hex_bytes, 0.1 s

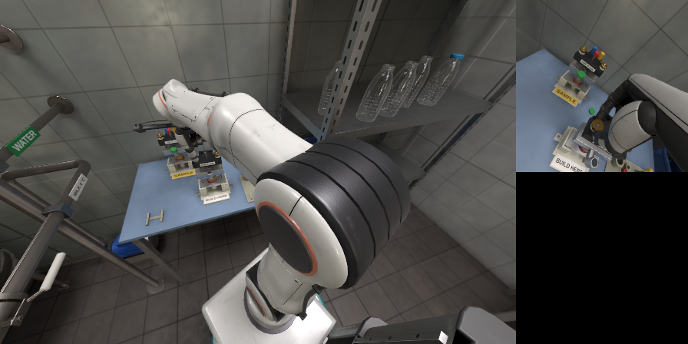R -254 431 533, 1 100 0, -31 0 95, 9, tips 17 45 176, 26 88 178, 9 64 99, -14 59 89, -31 58 80. Base. Camera 1461, 0 70 71, 100 0 0

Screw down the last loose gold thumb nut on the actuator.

800800800800800800FFF800800800800800800800800800800800800800800800800800800
